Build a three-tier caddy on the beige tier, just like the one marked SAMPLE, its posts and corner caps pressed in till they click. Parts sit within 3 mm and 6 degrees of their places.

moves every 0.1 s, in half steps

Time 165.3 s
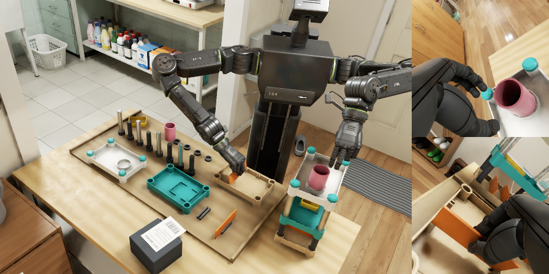C537 R539720495517598494579482441000t513532604i520542606m505542605r491535547l482535543e466649558 L594651436500600500539500592040t513487604i520435605m505434606r491466556l482467550e667613498

R508516496514500520500
R505516497
R504516499504500508500
hold
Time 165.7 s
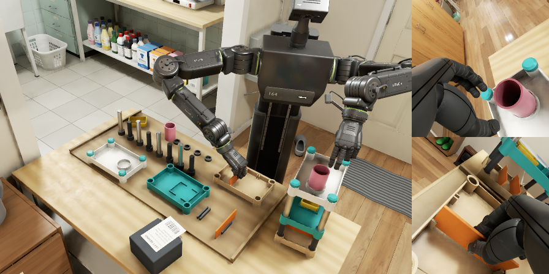C537 R540723494509600500580493440000t513532604i520542606m505542605r491535547l482535543e468649553 L594651436500600500539500592040t513487604i520435605m505434606r491466556l482467550e667613498

R501504503
hold
hold
R501498503t502522490i496488495m499490494
Rt499500500i500499500m500499500
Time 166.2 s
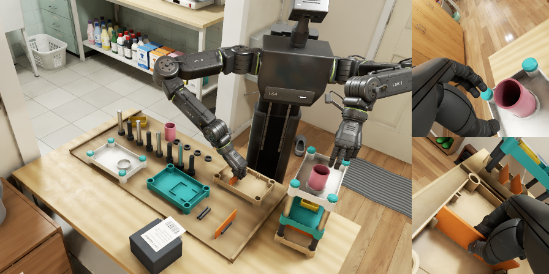C537 R540724494508600500580493440000t513532604i520542606m506542605r491535547l482535543e468649552 L594651436500600500539500592040t513487604i520435605m505434606r491466556l482467550e667613498

R501496503t500499500i500501500m500501500
Rt500499500i501501501m499501500
R501498503t500499499i500502500m499502499
R501496503t500498500i500502500m500502500
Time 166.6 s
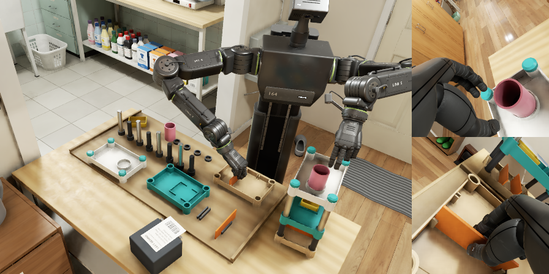C537 R540724494508600500580493440003t513529604i520545606m505545605r491535547l482535543e468649552 L594651436500600500539500592040t513487604i520435605m505434606r491466556l482467550e667613498

R501480503t500492500i500507499m499509500r500500502l500500502
R502462501t500488500i500519498m500514500r500499503l500499503
R499452496t500491500i499518498m500512500r500498504l500498505
R497454484t500496500i500510499r500499505
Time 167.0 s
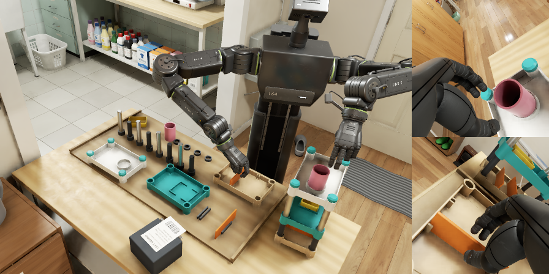C537 R540719494508600500580493440026t513519604i520559605m505557605r491534550l482534546e467647554 L593651436500600500539500592040t513487604i520435605m505434606r491466556l482467550e667613498

R491460459498500499500i500501500l500500503
R483466431496498499500r500501503l501500501
R475474405494498498500r500500502l501500501
R471482391494498498500e524500443
